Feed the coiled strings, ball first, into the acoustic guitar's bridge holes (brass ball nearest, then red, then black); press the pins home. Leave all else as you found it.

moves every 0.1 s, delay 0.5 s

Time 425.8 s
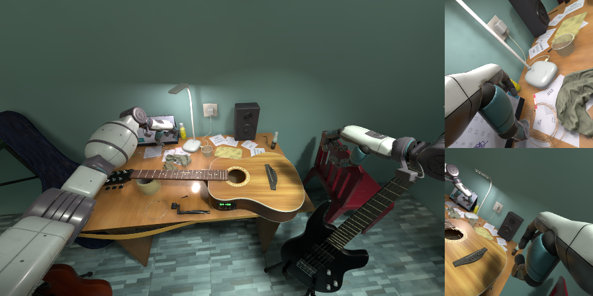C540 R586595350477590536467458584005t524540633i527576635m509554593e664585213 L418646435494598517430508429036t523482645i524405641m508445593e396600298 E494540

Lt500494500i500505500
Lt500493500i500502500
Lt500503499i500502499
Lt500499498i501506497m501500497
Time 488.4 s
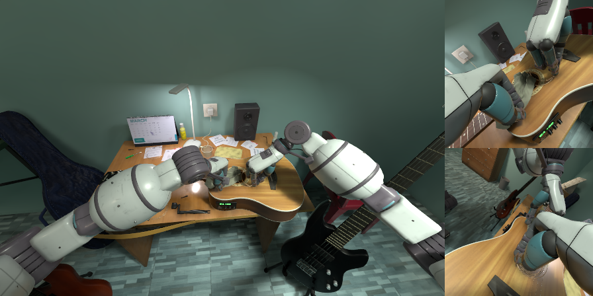C540 R530635352494600499402493481000t519551652i525563655m509556579e628609280 L496635350510600500467503406000t522458654i526438654m509446593e381612278 E494540

Lt502475491i503517493m500501496
Lt502471488i504523490
Lm500500496
Lm500500496
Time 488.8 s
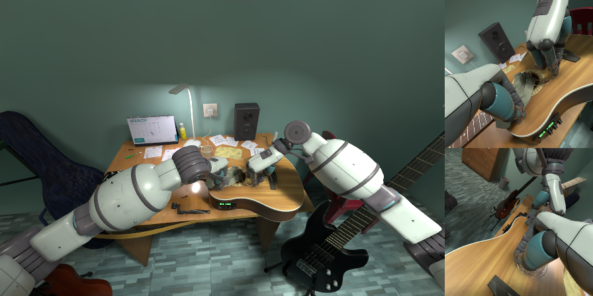C540 R530635352494600499402493481000t519551652i525563655m509556579e628609280 L496635350510600500467503406000t522456655i525438654m509446593e381612278 E494540

Lm500500496
Lm500500496
Lm500500496
Lm500500496
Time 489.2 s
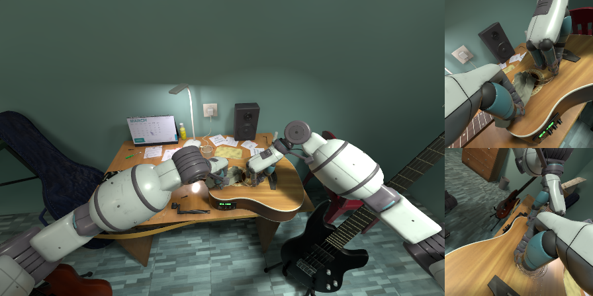C540 R530635352493600499402493481000t519551652i525563655m509556579e628609280 L496635350510600500467503406000t522451654i525437654m509446590e381612278 E494540

Lm500500496
Lm500499497
L498506503
L496501503m500498499
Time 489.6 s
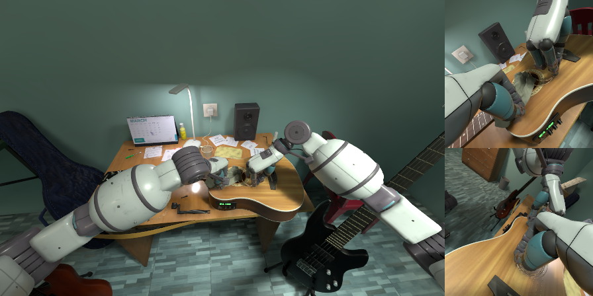C540 R530635352493600499402493481000t519551652i525563655m509556579e628609280 L496635350510600500467504406000t522451654i527438654m509446585e380612278 E494540

L493497503
L492492502
L492488501
L492488500
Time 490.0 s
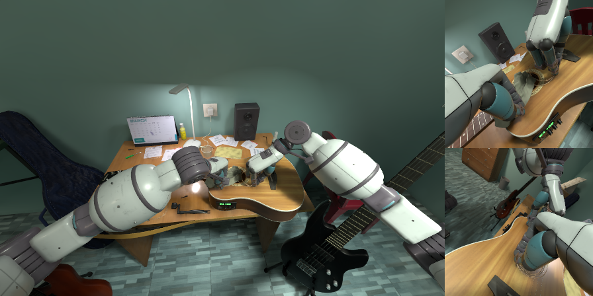C540 R530635352493600499402493481000t519551652i525563655m509556579e628609280 L496635350510599500467504406000t522451654i527438654m509446580e380612278 E494540

L494492500
L497496501
hold
Lt501489496i500507497m500499498
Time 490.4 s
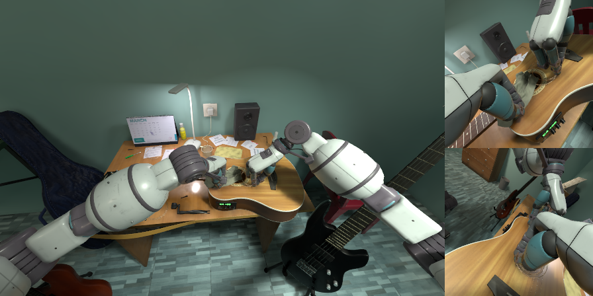C540 R530635352493600498402493481000t519551652i526563655m509556579e628609280 L494633350510600501467504406000t521450654i527437655m509444579e379611276 E494540

Lt501493497i500503499m500499497
Lt500497498i500499500m500501500
Lt500496498i500501500m500502505
hold
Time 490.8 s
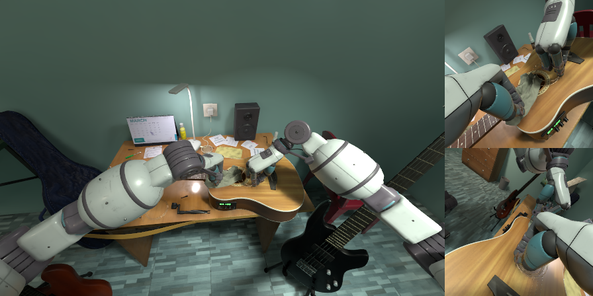C540 R530635352493600498402493481000t519551652i526563655m509556579e628609280 L491629350510600501467504406000t521450654i527437655m509444579e377609277 E494540

L502499505498498496500t500502500i499496501m500501506
L506497510497497491500t500514500i498484501m500500507
L508496513496497487500t500523500i498481500m500500508
L508497513496497486500t500521500i497477500m500499508
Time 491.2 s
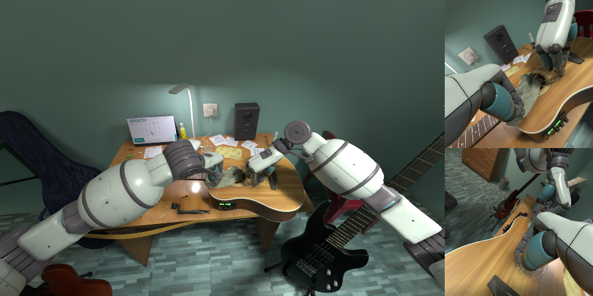C540 R530635352494600498402493481000t519551652i526563655m509556579e628609280 L491629350510600501467504406000t521451653i526436655m509443577e377609277 E494540

L507496513496496487500i498486499m500500506
L507496513496496487500t501504500m500500502e503507496
L508497513496496487500m500501501e503507496
L508497514497496486500
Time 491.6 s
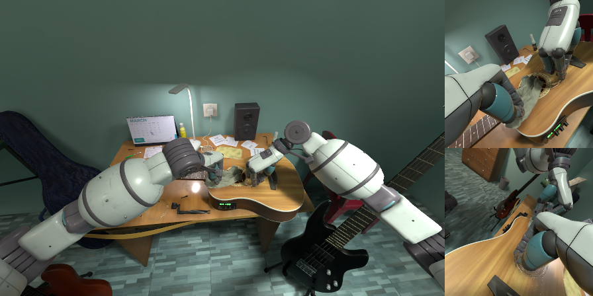C540 R530635352494600498402493481000t519551652i526563655m509556579e628609280 L492629351513599500469504405000t520452653i525434656m509445583e378610277 E494540

L508497513497496486500
L508497513496496487500
L509497512496497487500
L509497513497497487500i500501499
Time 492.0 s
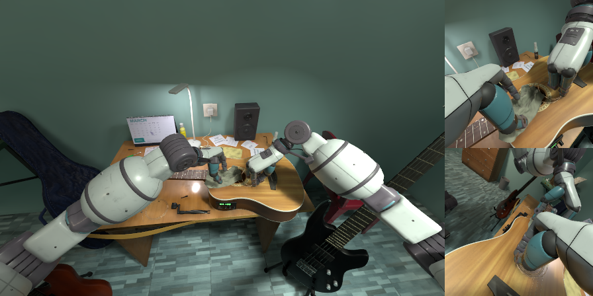C540 R530635352494600498402493481000t519551652i526563655m509556579e628609280 L497626356533594495475503403026t521474653i522410656m509445593e379614275 E494540

L507500511497496488500t500499500
L507502509497496489500
L507504506498498492500
L508507504499499496500
